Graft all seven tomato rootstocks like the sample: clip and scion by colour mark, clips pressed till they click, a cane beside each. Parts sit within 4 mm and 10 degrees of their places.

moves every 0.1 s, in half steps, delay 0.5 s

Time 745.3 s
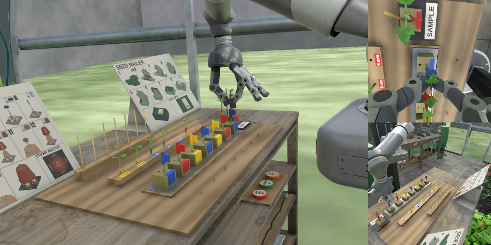C515 R535561535506599489588490454004t500486676i530614666m500513678r470606670e527469446

Ri500506495r500510493
Ri500506495r500507495
hold
Rr500502498
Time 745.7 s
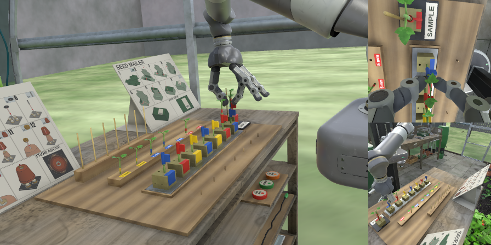C515 R535561535506599489588490454013t500481676i530618663m500517678r470615664e527470446

hold
R501498498
R501484498r500503497
R500468500
R500450500
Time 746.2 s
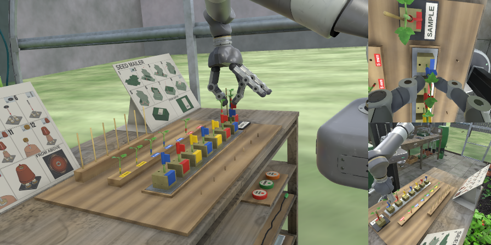C515 R535561535506599489588490454014t500480676i530624658m500517678r470623659e527469446

R495444497
R464462481499500502500
R435490464
R418512453499500502500e466508461
R417522452
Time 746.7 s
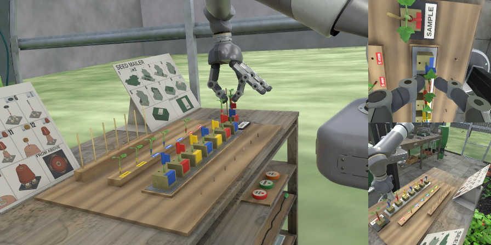C515 R535554535506599489588490454014t500480676i530624657m500517678r470622659e529466445

R420526454498500503500
R420526454
R422526455498502503500
R420526454498502503500
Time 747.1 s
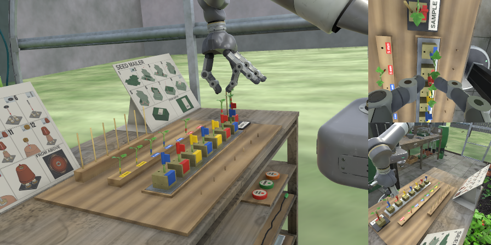C515 R522550528504599488588491454014t500480676i530624657m500517678r470622659e525465439

R420528454498500503500
R422528455498500503500
R425528458
R433528460499500502500
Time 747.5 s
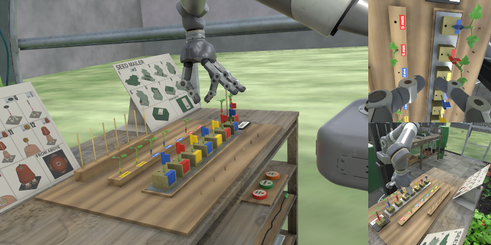C515 R504556518502599487588492454014t500480676i530624657m500517678r470622659e518468431

R449528471
R469522485501500503500
R487512494
hold
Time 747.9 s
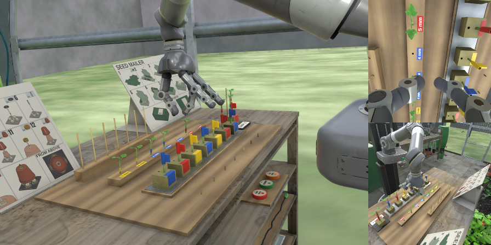C515 R487562508501599486588493453014t500480676i530624657m500517678r470622659e513472426

hold
hold
R502520501499500502500
R502540501496500502500
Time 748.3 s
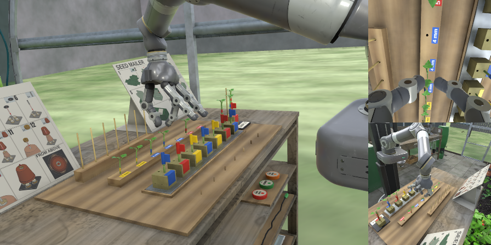C515 R479567504500599486588493454014t500480676i530624657m500517678r470622659e510475423

R502546501
R500540500e489524502
R501530498
R500518500
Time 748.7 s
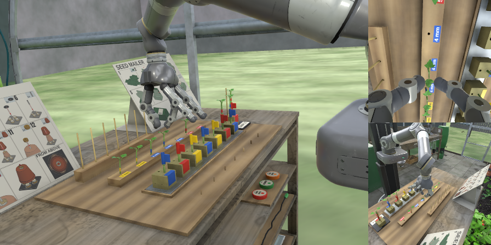C515 R479568504499599485588494454014t500480676i530624657m500517678r470622659e510475424

hold
R500502500
hold
hold
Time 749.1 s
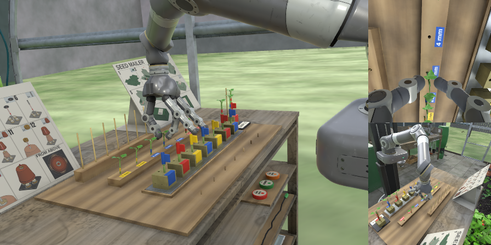C515 R479578504499599484588494454014t500480676i530624657m500517678r470622659e509480425

Rt500505500m500495500r500502498
hold
Rt500506500m500495500
Rt500506500m500494500
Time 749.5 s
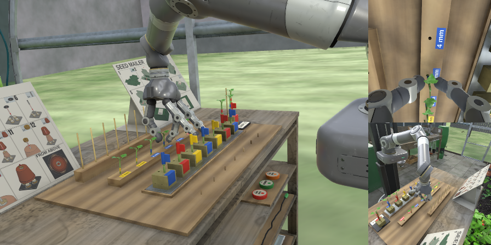C515 R479579504499599484588494454014t500480676i530624657m500517678r470622659e508481425

Rt500506500m500495500
Rt500503500m500497500
Rt500503498i500499501m500495497r500502498
Ri500495504m500493496r500498501
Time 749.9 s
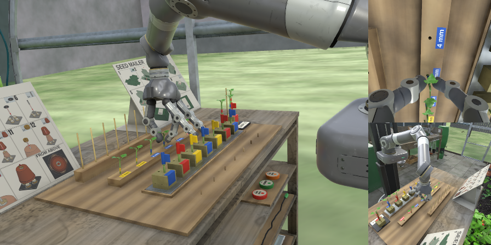C515 R479579504499599484588494454004t500485676i530624657m500513678r470621660e508481425

Rt500506498i500493506m500491497r500496503
Ri500493506r500496503
Ri500493506r500499501
Ri500495504m500492497r500501499
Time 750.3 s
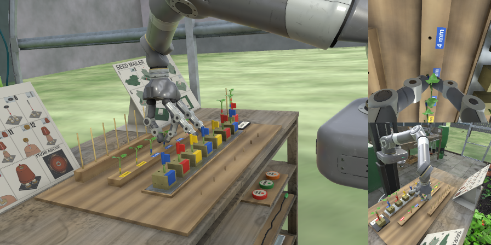C515 R479578504499599484588494454001t500487676i530624658m500511678r470621661e508481425

hold
R500496500
R500494500t500505498r500497502
R500490500
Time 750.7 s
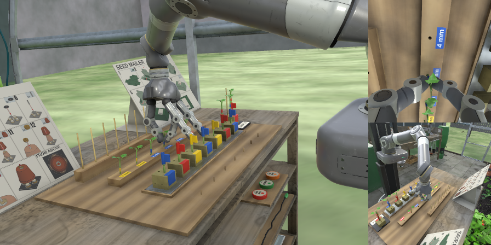C515 R479579504499599484588494454000t500488676i530615665m500511679r470613667e508481425

R500488500r500495503
R500492500
hold
R500500500r500496502
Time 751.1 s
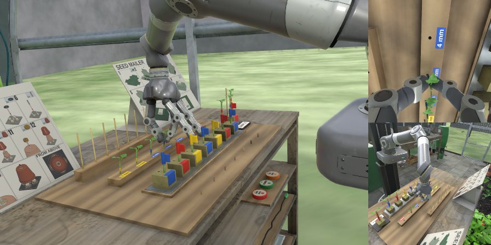C515 R479578504499599484588494454000t500488677i530614666m500511679r470613667e509481425

hold
R502498501
R500488500
R504474498
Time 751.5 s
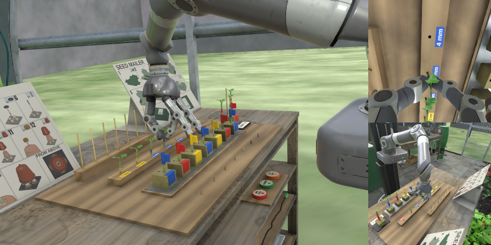C515 R479576504499599484588494454000t500488677i530613666m500511679r470607670e509480425

R520460487
R542452477501500498500
R557450468502500497500
R565454464503500495500
R569458461503500495500
R571458461502500494500
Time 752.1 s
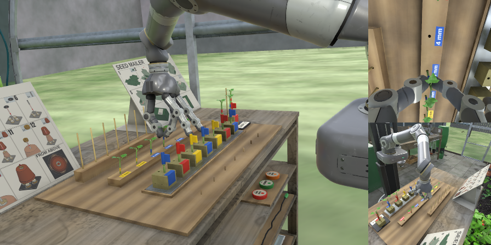C515 R480572504499599484588494454000t500488677i530613666m500511679r470605671e510476423

R569462461502500494500
R562472464
R544488474501500496500e510482473
R528502487e500498486
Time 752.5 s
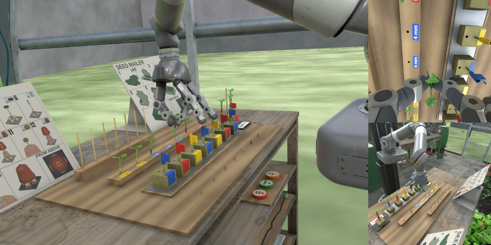C515 R493562496500599487588494453000t500488677i530613666m500511679r470605671e514463412

R511508495
hold
hold
hold
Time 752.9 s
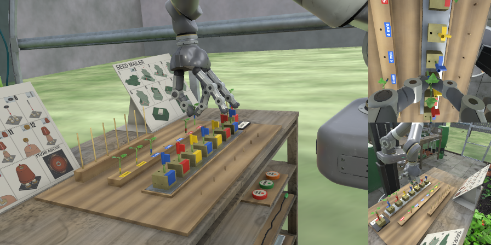C515 R508555488503599488588492453000t500488677i530613666m500511679r470605671e518454403

R500500500499498497500
R498502499499496494500
R498504499501496496500
R498506499
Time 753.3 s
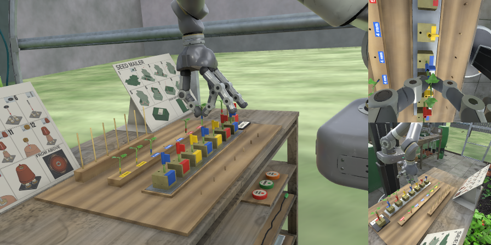C515 R509556487504599488588491453000t500488677i530613666m500511679r470605671e518454403

R500508500
R502508501
hold
R500502500
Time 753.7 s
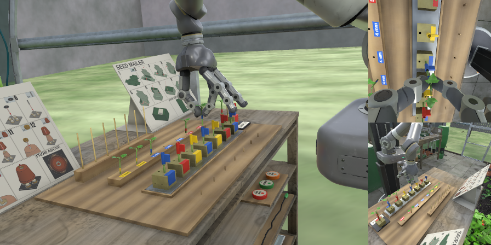C515 R509556487507599488589489455000t500488677i530613666m500511679r470605671e517455403

hold
R500500500
hold
R500504500
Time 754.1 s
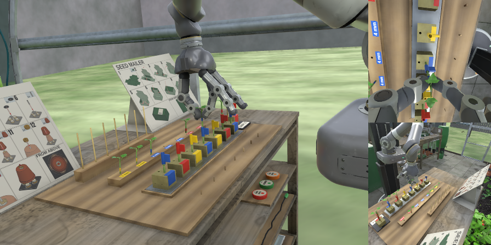C515 R509558487507599488589489455000t500488677i530613666m500511679r470605671e516456403

R500510500
R500514500
R500512500
hold
R500502500
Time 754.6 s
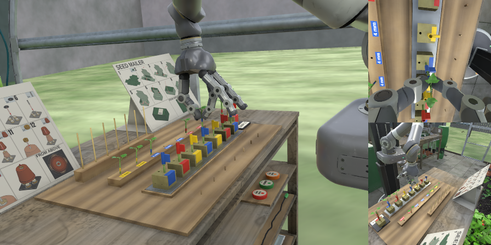C515 R509558487507599488589489455000t500488677i530613666m500511679r470605671e516456403

hold
hold
Rt500502499m500496498
Rt500499500m500499500
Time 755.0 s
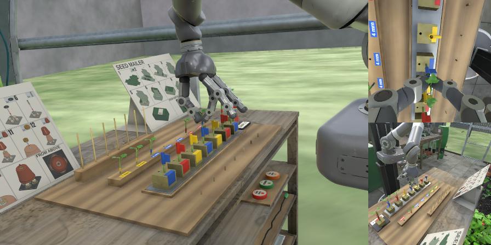C515 R509560487507599488589489455000t500488677i530613666m500511679r470605671e516457403

Rt500498500m500501500
Rt500497500m500503500
Rt500496500m500504500
Rt500493500i500503498m500507500r500505497
Rt500495499i500507494m500505499r500512492
Ri500506495m500503499r500514491
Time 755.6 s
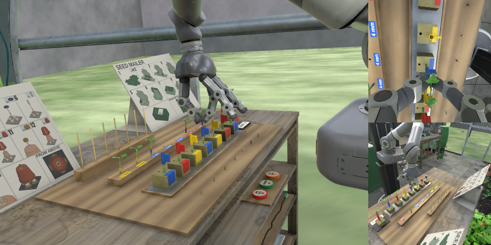C515 R509561487507599488589489455002t500486677i530613666m500511679r470605671e516457403

Rt500499499r500512491
Ri500505496r500508494
Ri500505496r500504496
Ri500505496
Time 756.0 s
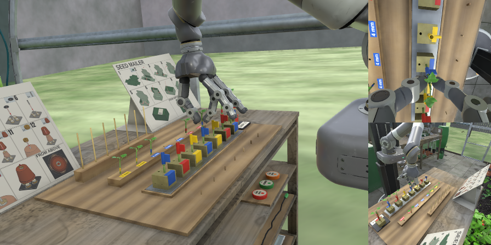C515 R509561487507599488589489455013t500481677i530615665m500517679r470610668e516457403

Ri500505495r500505496
Ri500504496r500503497
R500492500i500504496m500499500r500504496
R500478500r500502498
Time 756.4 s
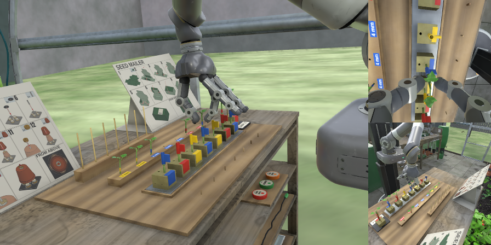C515 R509561487507599488589489455015t500480676i530618663m500518678r470620661e516457403

R501458498
R503442499
R482450491
R448478473499500502500
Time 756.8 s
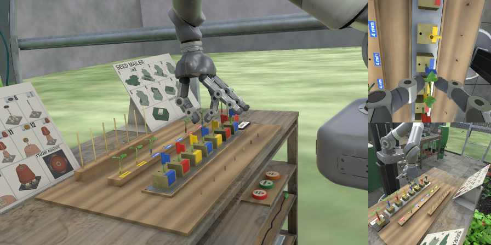C515 R509560487507599488589489455015t500480676i530620661m500518678r470623658e516457403

R424504459499500502500i500505496
R417518452499502502500
R418524453498502503500
R420526454497500505500i500501499
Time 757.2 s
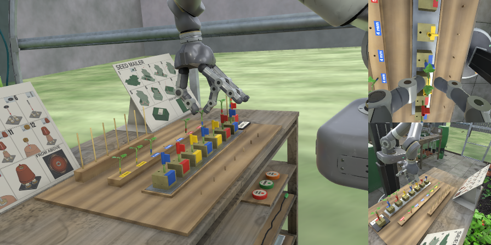C515 R507550486506599489589489455014t500480676i530621660m500517678r470625657e519452401

R422526455
R420526454499500504500
R420526454498502506500
R422528455
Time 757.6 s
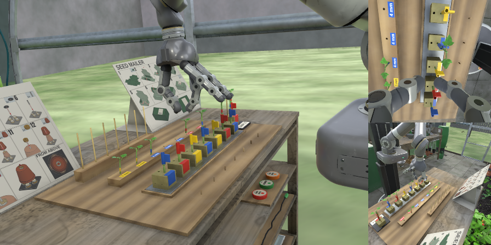C515 R490552477505599488588490454014t500480676i530625657m500517678r470625657e515456395

R423530456498500503500
R427530459499500504500
R442526469499502504500
R461524479e485530490
